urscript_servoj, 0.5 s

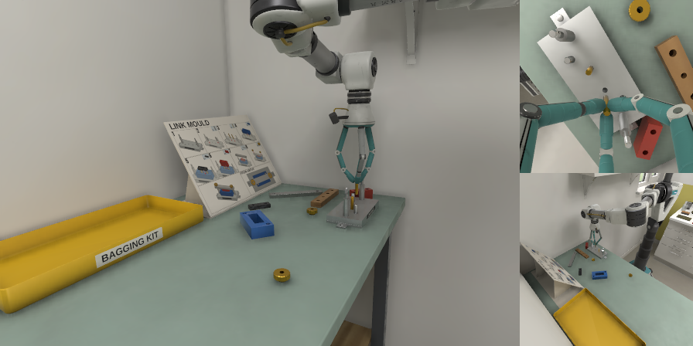R joints 91 55 104 110 -85 -76 -29, -120 -598 94, 0 0 -100, -72 -70 0, 4, tips 0 -7 199, 7 4 199, -8 5 198. Torso joints 443. Base. Camera 626 -147 309, -64 -73 -22, -75 66 -4
servoj([1.5818, 0.9536, 1.8183, 1.9113, -1.4822, -1.3342, -0.5040])
rq_move(249)
set_thumb([0.000, -0.007, 0.199])
set_index([0.007, 0.004, 0.199])
set_middle([-0.008, 0.005, 0.198])
set_torso([0.443])
set_base([0.000, 0.000, 0.0000])

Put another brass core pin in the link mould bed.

servoj([1.5757, 0.9649, 1.8779, 1.8982, -1.4677, -1.2849, -0.5105])
rq_move(255)
set_thumb([0.000, -0.002, 0.197])
set_index([0.000, 0.000, 0.196])
set_middle([-0.002, 0.001, 0.196])
set_base([0.000, 0.000, 0.0001])
